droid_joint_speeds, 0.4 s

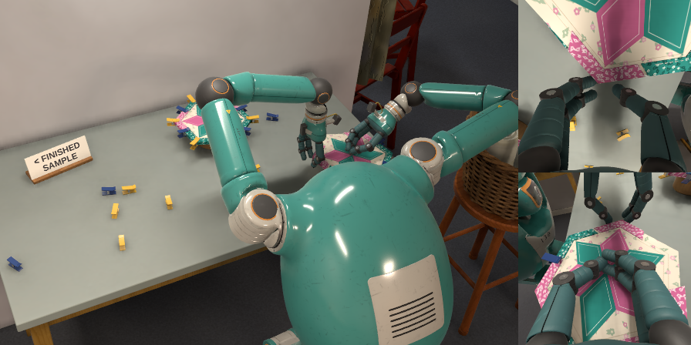R joints 128 118 -108 130 153 -55 13, 349 -208 887, -6 83 -56, 99 -1 -13, 0, tips 0 -5 144, 12 4 146, -12 3 144. L joints 145 32 -89 103 113 -76 96, 379 -90 870, 0 -1 -100, -100 2 0, 21, tips 0 20 146, 12 -19 146, -12 -18 147. Torso joints 324. Base. Camera -889 784 2182, 65 -36 -67, -45 -89 5

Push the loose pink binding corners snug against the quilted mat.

[0.04, 0.05, 0.12, 0.01, 0.01, -0.09, 0.13, 1.00, 0.000, -0.005, -0.003, 0.000, 0.000, 0.000, 0.000, 0.000, 0.000, -0.01, 0.04, 0.00, 0.01, -0.01, -0.01, -0.03, 0.84, 0.000, 0.000, 0.000, 0.000, 0.000, 0.000, 0.000, 0.000, 0.000, 0.000, 0.000, 0.000, 0.000]
